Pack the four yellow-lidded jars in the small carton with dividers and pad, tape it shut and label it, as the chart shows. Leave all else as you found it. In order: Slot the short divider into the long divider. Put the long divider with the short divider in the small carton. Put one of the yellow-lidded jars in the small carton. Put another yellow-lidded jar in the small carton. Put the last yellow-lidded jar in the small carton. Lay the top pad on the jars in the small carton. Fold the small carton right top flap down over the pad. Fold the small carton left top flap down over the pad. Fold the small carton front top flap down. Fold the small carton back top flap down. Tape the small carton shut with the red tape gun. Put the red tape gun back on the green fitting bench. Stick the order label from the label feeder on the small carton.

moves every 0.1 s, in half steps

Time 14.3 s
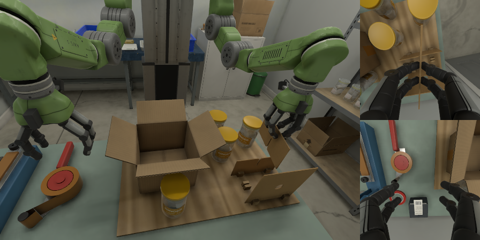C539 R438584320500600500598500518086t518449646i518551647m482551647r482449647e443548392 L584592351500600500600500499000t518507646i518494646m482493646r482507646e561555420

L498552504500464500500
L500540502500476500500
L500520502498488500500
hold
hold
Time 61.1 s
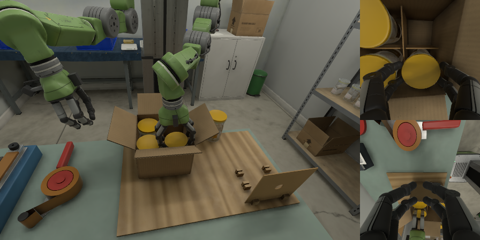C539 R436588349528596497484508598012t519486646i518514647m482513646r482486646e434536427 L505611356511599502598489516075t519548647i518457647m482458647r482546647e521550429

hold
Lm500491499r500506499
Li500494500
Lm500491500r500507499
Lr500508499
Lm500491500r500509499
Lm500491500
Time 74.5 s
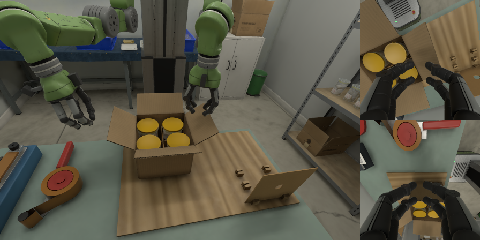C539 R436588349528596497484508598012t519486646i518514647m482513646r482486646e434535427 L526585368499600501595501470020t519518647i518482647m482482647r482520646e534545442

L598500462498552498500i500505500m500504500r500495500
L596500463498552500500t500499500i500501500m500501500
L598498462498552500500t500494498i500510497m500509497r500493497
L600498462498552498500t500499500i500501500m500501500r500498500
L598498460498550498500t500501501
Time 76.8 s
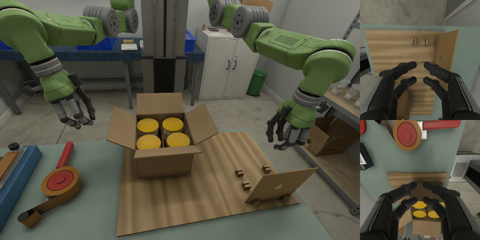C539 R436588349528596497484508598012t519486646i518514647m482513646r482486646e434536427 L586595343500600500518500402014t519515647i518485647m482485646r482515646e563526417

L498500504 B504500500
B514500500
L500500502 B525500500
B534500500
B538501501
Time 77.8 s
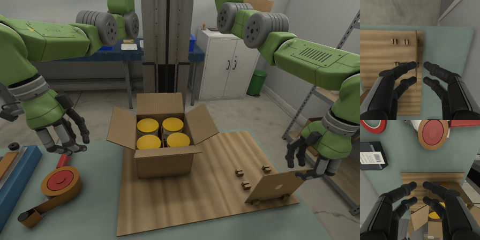C539 R441588326528596497483508598012t519486646i518514647m482513646r482486646e438536406 L591596320500600501518501402014t519515647i518485647m482485646r482515646e567526396

hold
hold
hold
hold
hold
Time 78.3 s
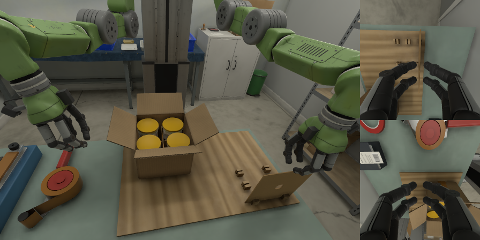C539 R441588327528596497483508598012t519486646i518514647m482513646r482486646e438536405 L590595322500600500518500402014t519515647i518485647m482485646r482515646e567526396

hold
hold
hold
L499514508
L497532506
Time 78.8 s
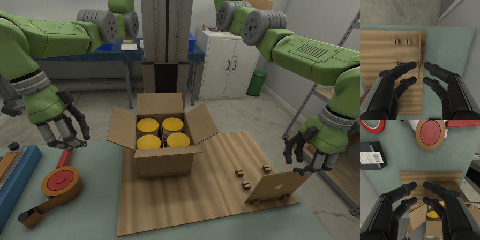C539 R440587328528596496483509598012t519486646i518514647m482513646r482486646e438536405 L590596323500600500518500402014t519515647i518485647m482485646r482515646e567527396

L497538506
L499534506498500500500
L499528506
L499520508
L499508506
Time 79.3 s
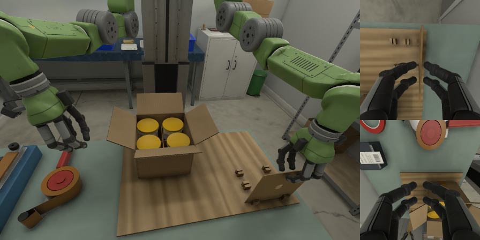C539 R441588327528596497483508598012t519486646i518514647m482513646r482486646e438536405 L590605323500600500518500402014t519515647i518485647m482485646r482515646e567531397

hold
hold
Lt500497500i500503500m500502500r500498500
Lt500495500i500505500m500505500r500496500
Lt500495500i500505500r500496500
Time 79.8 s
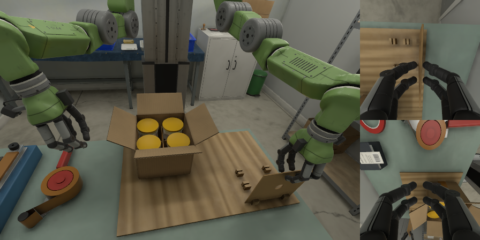C539 R441588327528596497483508598012t519486646i518514647m482513646r482486646e438536405 L590606323500600500518500402009t519512647i518487647m482487646r482514646e567531397

Lt500495500i500505500m500505500r500495500
Lt500495500i500505500m500505500r500495500
Lt500495500i500505500m500505500r500495500
Lt500500499i500501500m500501500r500495500
L500500504t500495497i500506497m500505497r500496498
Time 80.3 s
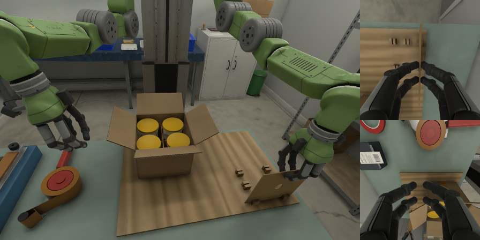C539 R441587327528596497483508598012t519486646i518514647m482513646r482486646e438536405 L590605323500600500518500402000t519508648i518491648m482491647r482508647e567531397

Lt500489495i500515493m500514493r500488494
Lt500484492i500522488m500522488r500480489
L498494504t500483492i500524487m500523488r500479488
L498470504
L498444504i500523488
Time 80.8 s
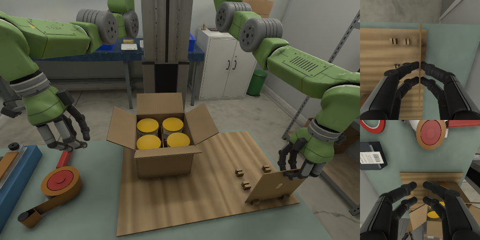C539 R441588327528596497483508598012t519486646i518514647m482513646r482486646e438536405 L590604323500600500518500402000t519506646i518493646m482493646r482506646e566531397

L496418504498500500500r500480489
L491404509496500500500
L476402517490500499500
L457408527483500496500
L441418533477502495500
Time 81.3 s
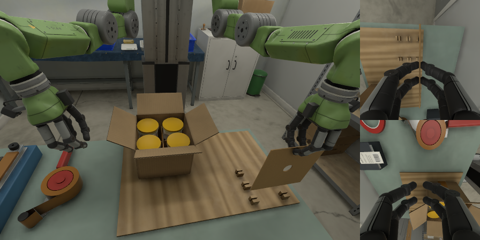C539 R441588327528596497483508598012t519486646i518514647m482513646r482486646e438536405 L585580326502600491518491402000t519506646i518492647m482493646r482506646e562529405

L434424538473502495500
L430428540471502497500
L428428539471502497500
L426436539473502497500
L422446541477500497500e462518557
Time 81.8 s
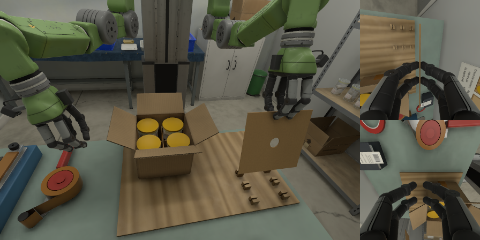C539 R440587328528596497483508598012t519486646i518514647m482513646r482486646e438536405 L566560335506593464515464408000t519506646i518492647m482493646r482506646e551538424

L417460544482500498500e464518553
L411474545488500499500
L407490547494500499500
L405496547
L405500547498502500500
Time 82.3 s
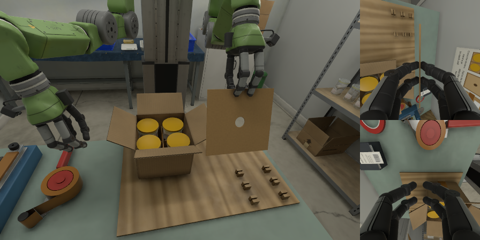C539 R440588327528596497483508598012t519486646i518514647m482513646r482486646e438536405 L541554346508589455515454412000t519506646i518492647m482493646r482506646e542543438

L407500547
L407502547498500502500
L407500547498500502500
L407500547498500500500
L407500547498500500500
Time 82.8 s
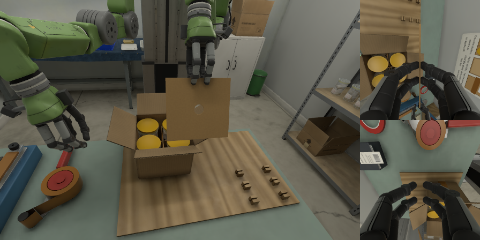C539 R440588327528596497483508598012t519486646i518514647m482513646r482486646e438536405 L515554358508587452514451414000t519506646i518492647m482493646r482506646e535545446

L409502547
L413508546498502500500
L428532539
L449554528
L476554515t500485492i500524487
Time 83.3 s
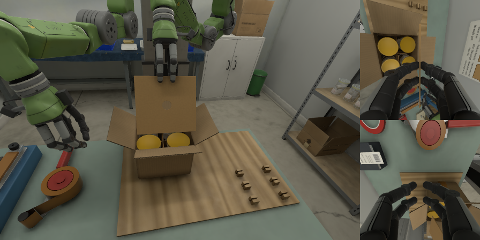C539 R440588327528596497483508598012t519486646i518514647m482513646r482486646e438536405 L494560368509587451514450414000t519506646i518492647m482493646r482506646e530548450

L495542507498500502500
L502522502
L502506502
Le493506493
hold
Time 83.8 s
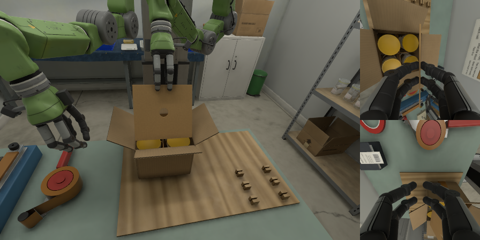C539 R441588327528596497483508598012t519486646i518514647m482513646r482486646e438536405 L493566369508586450514450415000t519506646i518493647m482493646r482506646e530552451

hold
hold
hold
hold
L504498502
hold
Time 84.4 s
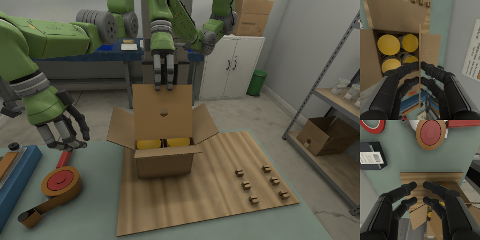C539 R440588327528596497483508598012t519486646i518514647m482513646r482486646e438536405 L493566368508586450514450415000t519506646i518493647m482493646r482506646e530552451

hold
hold
L502512500
L504526496502500500500
R502498502 L503532494
L503530492
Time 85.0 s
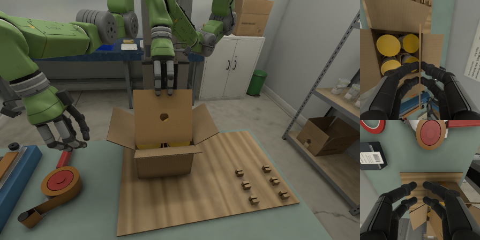C539 R440588327528596497483508598012t519486646i518514647m482513646r482486646e438536405 L493571367508587451514451414000t519506646i518493647m482493646r482506646e530554450

L503520492
L505512491
L505510489
L503508490t500488494i500519490m500516492r500485492
Lt500496498i500507497m500506498r500495498
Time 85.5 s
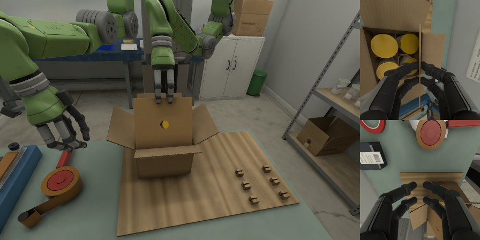C539 R440588327528596497483508598012t519486646i518514647m482513646r482486646e438536405 L494575364508587451514450414000t519506647i518493646m482493646r482506646e530556449

L502502502t500501500i500499500m500499500r500501500
Lt500501500i500498500m500499500r500501500
Lt500501500i500498500m500499500r500501500
Lt500502500i500498500m500498500r500502500
Lt500506500i500495500m500495500r500506500
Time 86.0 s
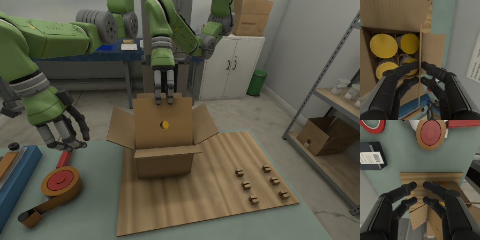C539 R440588327528596497483508598012t519486646i518514647m482513646r482486646e438536405 L494576364508587451514450414003t519509647i518490647m482490647r482509646e530556449

L502498502i500496500m500495500
Lm500497500r500503501
hold
L501500506
L498512520502500500500
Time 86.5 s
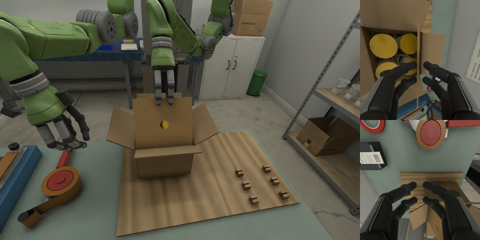C539 R440588327528596497483508598012t519486646i518514647m482513646r482486646e438536405 L494576364508587451514450414012t519514647i518486647m482486647r482514647e530557449

L496526537504500500500t500502500i500498500m500498500r500502500
L495536545506500501500t500504500i500496500m500496500r500505500
L497540547508500501500m500496500
L497542545510500501500
L494544539510500503500
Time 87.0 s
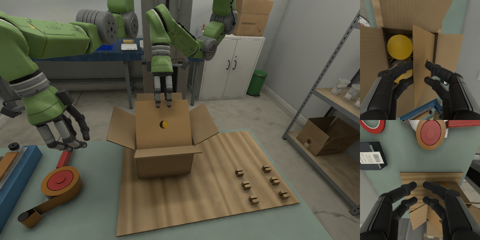C539 R440587327528596497483508598012t519486646i518514647m482513646r482486646e438536405 L492585375508590457514456411019t519518647i518482647m482482647r482518647e534560456

L496544533512500503500
L497540527512500503500
L499536522512500503500
L500536520510500501500
L499528522508500501500
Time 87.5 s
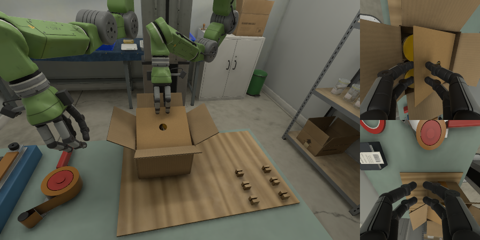C539 R440588327528596497483508598012t519486646i518514647m482513646r482486646e438536405 L491597382506594466515466407020t519518647i518482647m482482647r482518647e536563458

L499518524508500501500t500496500i500503500m500503500r500496500
L499502524t500496499i500504499m500504499r500495499
L499486522504500502500t500491497i500512496m500511496r500487495
L500462518508500503500t500498499i500502499m500501499r500497499
L507442507515500504500t500495499i500507498m500507498r500493498
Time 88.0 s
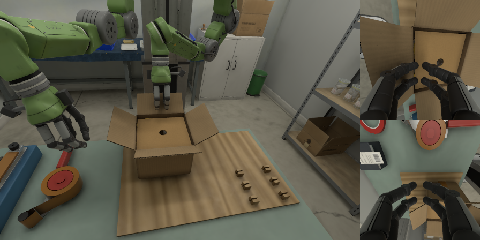C539 R440588327528596497483508598012t519486646i518514647m482513646r482486646e438536405 L490595387505596472516472405005t519511645i518490645m482489644r482509644e536561459

L532448480521500508500t500503501i500496502m500497502r500505502
L559462453521502512500t500503501r500504502
L575478437520502514500
L581490430516500514500
L585494434514500515500
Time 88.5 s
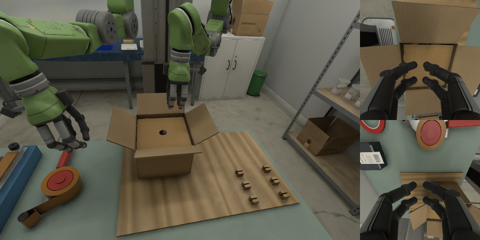C539 R440588327528596497483508598012t519486646i518514647m482513646r482486646e438536405 L505587375493599490517492402011t519514646i518486646m482487646r482513647e536553448

L588494443512502515500
L594494459506502515500
L601496472502500516500
L605498488500500516500
L606496496498500514500
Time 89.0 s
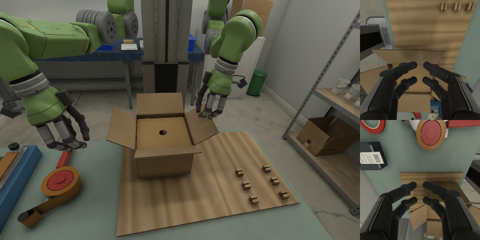C539 R440588327528596497483508598012t519486646i518514647m482513646r482486646e438536405 L531586365478597497516501401012t519514646i518486646m482486646r482513647e545549440

L603498500498500514500
L593496501497500512500
L571498502497500510500
L546498501499498506500
L522500501
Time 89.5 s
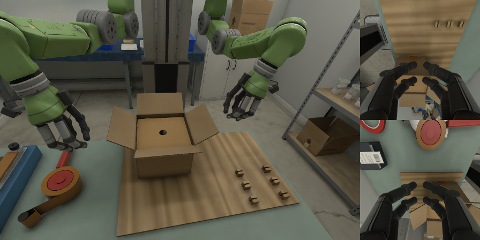C539 R441588327528596497483508598012t519486646i518514647m482513646r482486646e438536405 L552585364466594495516501401012t519514646i518486646m482486646r482513647e553548439

L506498503500500500500
hold
hold
hold
hold
L498500500
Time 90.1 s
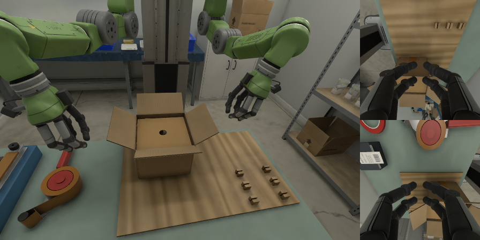C539 R441588327528596497483508598012t519486646i518514647m482513646r482486646e438536405 L553585364466594495516501401012t519514646i518486646m482486646r482513647e553547439

hold
hold
hold
R505508526502500500500 L486518502
R510518549504500498500 L471538497498500500500
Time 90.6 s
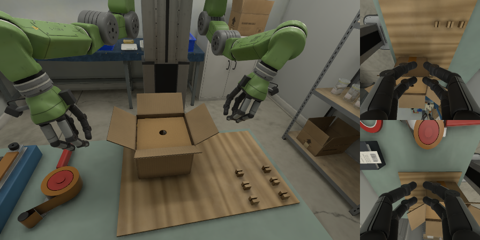C539 R441589331529596498484507598012t519486646i518514647m482513646r482486646e438537407 L550588364466594495516501401012t519514646i518486646m482486646r482513647e552549439

R513522561504500496500 L464550498
R514522565505500495500e509530545 L462548498e494520503
R514524567506500497500 L456538501
R514526565506500497500 L450520506498500500500
R513526563508500497500 L447494512
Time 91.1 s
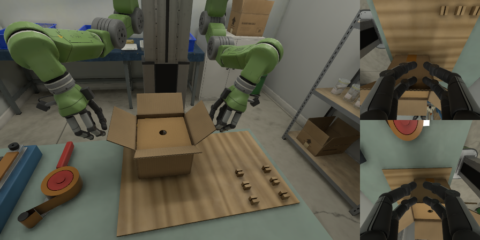C539 R445596348532595501484504599012t519486646i518514647m482513646r482486646e441543421 L539598364466594494516500401012t519514646i518486646m482486646r482513647e549555441

R513524563507500495500 L446476516r500501500
R521512558 L442472519
R530500551504500498500 L438476523
R544482533 L438482523
R554468518m500501500 L438490523m500499501
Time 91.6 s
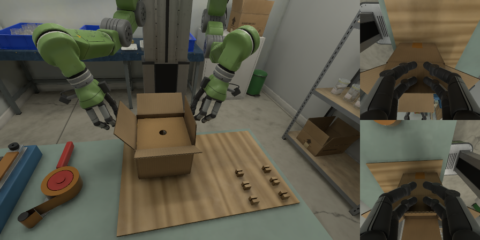C539 R453596360533594504484501599012t519486646i518514647m482513646r482486646e444545433 L522592368467594494516499401012t519514646i518486646m482486646r482515647e544556446

R562470511 L436500522
R566478512 L436510520r500498499
R568486512r500500501 L442522521
R570494512 L446530522m500499500
R568508512 L456536523r500499500
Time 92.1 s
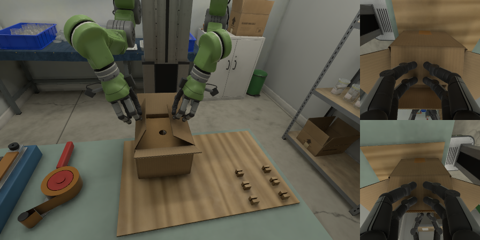C539 R471592363533594505484501599012t519486646i518514647m482514646r482486647e447547435 L506597373467594494516500401012t519514646i518486646m482488646r482514646e541560449

R562524513 L469536524r500499500
R553536510 L478530521m500497501
R543542509 L484524518
R531538506r500499500 L491516513m500499500
R519530504 L497508506500500500500i500498501r500501501
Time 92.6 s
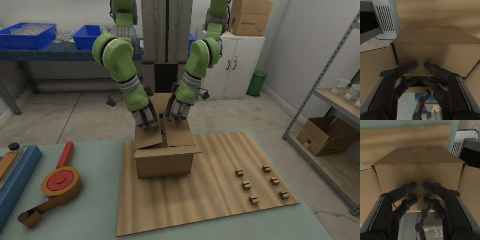C539 R483601365533594505484500599011t519486646i518513646m482514646r482486647e449553437 L502603377467594494516499401011t519515646i518487646m482485647r482513646e541563454

R505518491 L487504506497500488500m500501500
R494508481 L475504509493498477500
R487504475 L467502508491496471500i500497502
R485502474 L465502508490496469500i500496502
R483502474 L465502508490498469500
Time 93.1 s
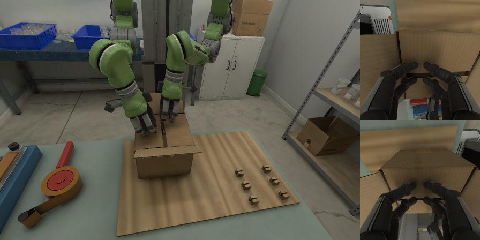C539 R481602359534594505484500599012t519486646i518515647m482514646r482486647e450553432 L495604379490599487517489402010t519514646i518488646m482486647r482514647e537562453

R485502478 L469504508491498473500i500495502
R490502487 L479506507494498481500
Ri500499500 L489510505497500490500
L495514507498500496500i500495501m500499500
R498498500 L499516506
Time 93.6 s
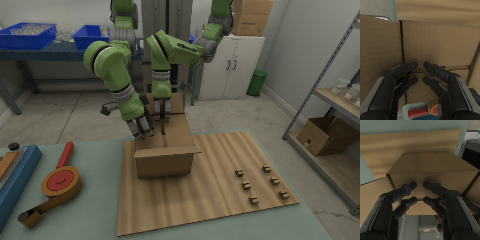C539 R480603357534594505484500599012t519486646i518514647m482514646r482486647e450553430 L491606380503598482516482403011t519514646i518487646m482489646r482514647e533561452

L500512504m500497501
Li500494502
Lm500495502
Li500493503
Lm500494502
hold
R500500500 Li500493503m500493502
R498500498 Li500492504m500493503
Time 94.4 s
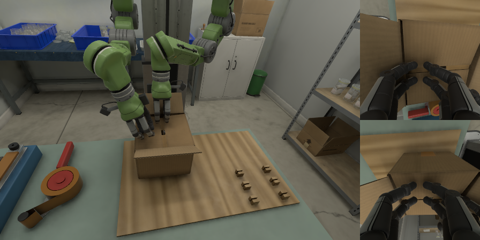C539 R480603356534594505484501599012t519486646i518514647m482514646r482486647e450553430 L491606380503598482516482403011t519514646i518487646m482488646r482514647e533562452

R498500498
hold
Li500492503
Lm500493502
R500494498502502500500
R494478485506514499500 Li500491503
R488458469510528499500
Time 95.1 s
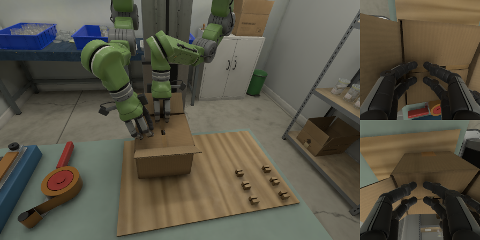C539 R479601355534594505489499599012t519486646i518514647m482514646r482486647e450552427 L491606380503598482516482403011t519514646i518487647m482487646r482514647e533562452

R485440453516544498500
R487430441522556499500 Lm500493503
R500442432526564501500
R514462428529570503500 Li500490503
R526482429529574503500
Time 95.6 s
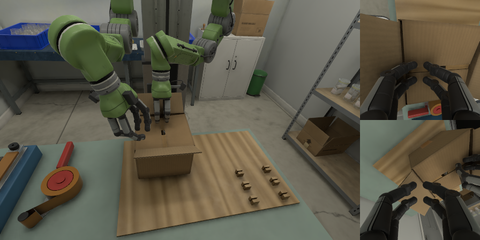C539 R478587338537593506540478589012t519486646i518514647m482514646r482486647e450545409 L491606380503598482516482403011t519514646i518487647m482486647r482514647e533562452

R536494429529576503500
R538498429529576505500
R538498431527574505500
R533502440523566503500 Lm500493502
R528510450519554504500
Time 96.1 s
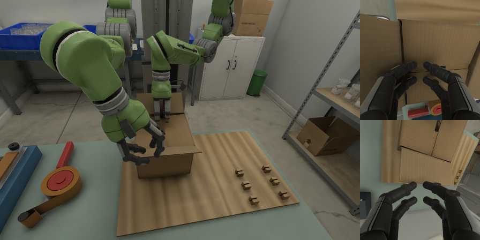C539 R488586319537593507586463535012t519486646i518514647m482514646r482486647e455541391 L491606380503598482516482403012t519514646i518486647m482486647r482514647e533562452

R518538468512538503500
R511560487506522501500
R501556512502510500500
R496532535
R494500551
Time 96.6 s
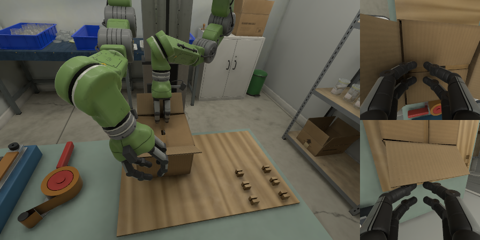C539 R490597317537593506592463515012t519486646i518514647m482514646r482486647e456545390 L491606380503598482516482403012t519514646i518486647m482486647r482514647e533562452

R493474557e494516549 Le502506500
R491470561
R489476566
R490484568
R490488568
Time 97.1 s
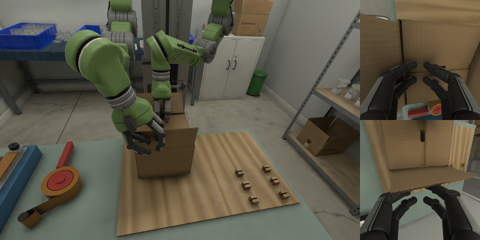C539 R488591333537593505592463515012t519486646i518514647m482514646r482486647e454550405 L491606380503598482516482403012t519514646i518486647m482486646r482514647e533562452

R490492568
R490500568
R491514563
R493528559 L502504504m500495502
R494536549 L501482512
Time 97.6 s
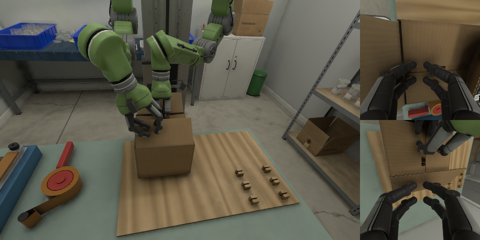C539 R485593350537593505592463515011t518487646i518514647m482514646r482486647e451556420 L491605380503598482516482403013t519514646i518485647m482484647r482514647e533562452

R494540537t501499501 L500454520m500496502
R497538527t501498501 L499426530i500496500
R500536520t501497502 L501416542498500504500i500503499m500502500
R502530514 L508434568497502510500i500507498m500505498
R501526508t500496502 L514462589496504515500i500507498
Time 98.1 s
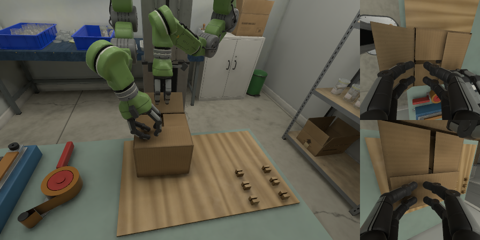C539 R484602356537593506591462515010t519488646i518514647m482514646r482486647e450561427 L491589391499598481516481403017t519514646i518481648m482483648r482514647e537557458

R500514504 L520484600496504519500
L522494602496504521500
Rt500495502 L521498598496504519500
Rt500494502 L518498588496504517500i500501500
L514498567497504512500e557514544
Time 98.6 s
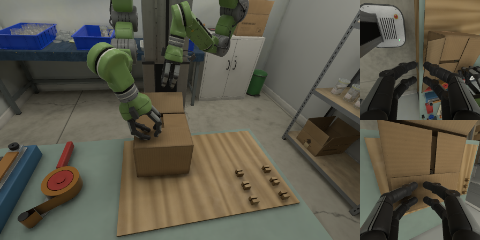C539 R484603357537593506592463515010t518488646i518514647m482514646r482487646e450561427 L495587417482595475516478404013t519514646i518485647m482486647r482514647e556562479

Rt500493502e499498506 L509500545501502508500e535516524
L505500522
Rt500492503r500498501 L501498506500500502500
hold
hold
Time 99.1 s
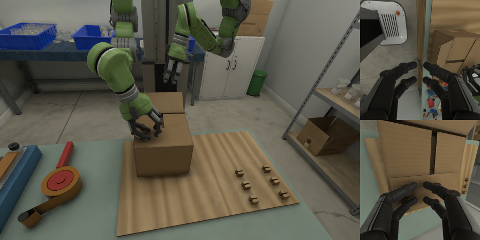C539 R484603357537593506592463515010t518488646i518514647m482514646r482487646e450561428 L496587422478594475516478404012t519514646i518486647m482486647r482514647e561564482

Rt501492503r500498501
hold
Rt501491503 L500502498
Rr500497501 L498502498
hold
hold
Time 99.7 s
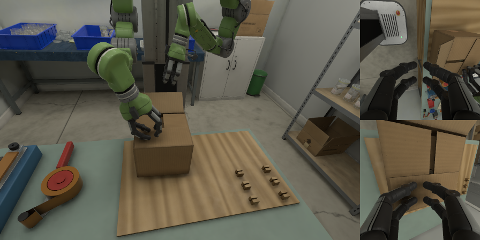C539 R484603357537593506592463515011t519487646i518514647m482514646r482486647e450561428 L496587422478594475516479404012t519514646i518486647m482486647r482514647e561564482

Rt500491503 L500504502
L502526502500502500500
Rt500490504 L506550499502504500500
L508550485502506500500
L508534469
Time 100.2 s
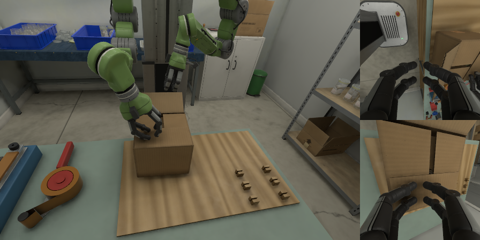C539 R484603357537593506592463515011t518487646i518514647m482514646r482486647e450561428 L497596420477595477513480403012t519514646i518486647m482486647r482514647e562566485

L507502457
Rt500490503 L506476449
L505468443
L507476437t500505502r500502500
L508486431t500508504r500505501
